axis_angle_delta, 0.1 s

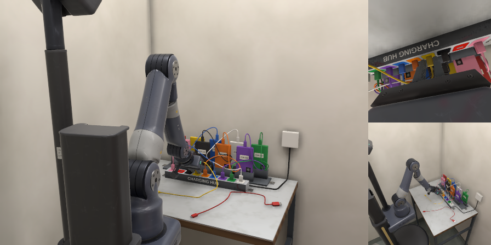R 551 -56 56, 74 -14 -66, 19 98 1, 21. Base. Camera -804 -391 590, 94 27 -22, 27 -96 -1

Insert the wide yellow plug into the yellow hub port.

position: -0.1 0.0 0.1; rotation: -0.61 -0.48 -0.63 0.1; gripper: 3.0
base: 0.0 0.0 0.0
